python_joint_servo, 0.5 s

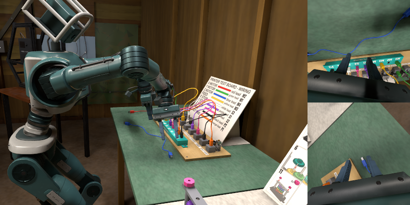R joints 112 34 -126 101 89 -90 -5, 469 -273 96, 2 -50 -87, -91 35 -22, 44. L joints 99 6 -99 93 84 -86 70, 447 -39 114, 24 8 -97, 29 95 15, 44. Torso joints 335. Base. Camera 169 -1109 467, 25 93 -25, 97 -25 3
right.servo_j([1.960, 0.593, -2.203, 1.758, 1.549, -1.569, -0.086])
right.gripper.move(0.044)
left.servo_j([1.726, 0.097, -1.722, 1.623, 1.469, -1.496, 1.218])
left.gripper.move(0.044)
torso.move(0.335)
base.move(0.000, 0.000, 0.000)

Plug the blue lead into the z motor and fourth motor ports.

right.servo_j([1.807, 0.342, -2.285, 1.548, 1.525, -1.689, -0.391])
left.servo_j([1.639, 0.241, -1.835, 1.560, 1.874, -1.800, 0.640])
